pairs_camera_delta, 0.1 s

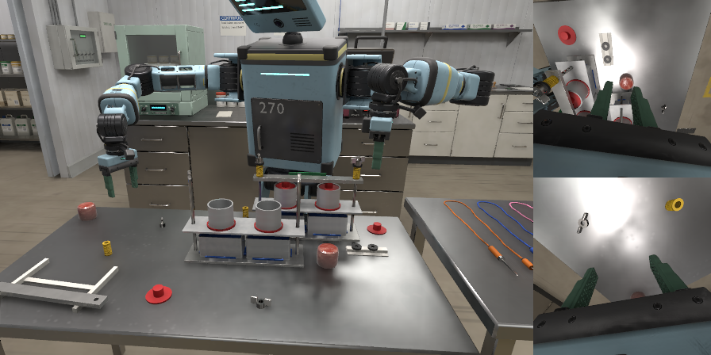R -463 36 1128, 1 93 36, -51 31 -81, 79. L 285 -40 902, 0 94 35, -35 33 -88, 29. Base. Camera 587, 0 -94 -35

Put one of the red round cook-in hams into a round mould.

R: position x=-49 y=+8 z=+31 rotation rx=+0.1 ry=+0.0 rz=+0.2 | L: position x=+0 y=+0 z=+0 rotation rx=+0.0 ry=+0.0 rz=+0.0 | base forward=+0 left=+0 turn_left=+0.0
